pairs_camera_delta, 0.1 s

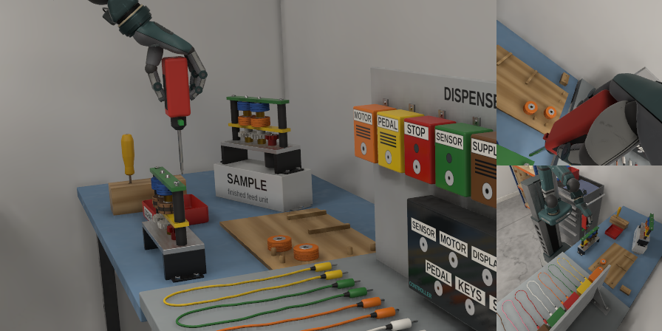R -134 -133 1457, 7 97 22, 99 -10 13, 36, tips 15 22 124, 21 72 125, 4 75 125. Base. Camera 1320, -6 -98 -20

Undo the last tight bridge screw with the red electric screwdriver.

position x=-15 y=-10 z=+32 rotation rx=-0.3 ry=-4.9 rz=-1.0 grip=-15 thumb thumb_x=+2 thumb_y=+38 thumb_z=-14 index index_x=+0 index_y=-25 index_z=-8 middle middle_x=+1 middle_y=-15 middle_z=-5 | base forward=+0 left=+0 turn_left=+0.0
